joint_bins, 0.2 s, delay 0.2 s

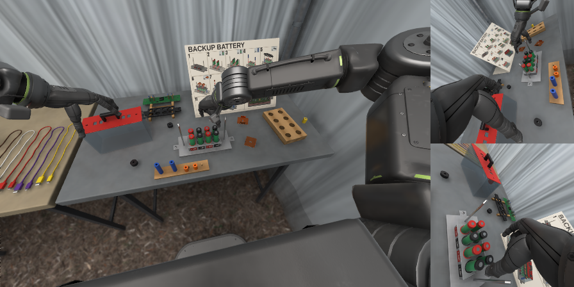R joints 110 39 -112 117 65 -51 49, 512 -71 136, 10 -10 -99, 79 61 2, 44, tips 13 1 105, 13 80 106, 5 36 63, -8 34 55, -18 33 50. L joints 134 70 -121 118 107 -56 0, 461 230 227, 0 0 -100, -71 70 0, 81, tips 13 10 103, 18 -89 104, 3 -90 105, -11 -90 102, -24 -88 86. Torso joints 624. Base. Camera 127 -14 506, 59 -12 -80, -19 -98 0

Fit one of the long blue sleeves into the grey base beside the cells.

123 115 135 131 133 135 152 61 128 135 128 128 121 128 128 128 128 128 128 128 128 128 128 128 128 128 128 128 128 128 255 128 128 128 128 128 128 128 128 128 128 128 128 128 128 128 127 128 128 128
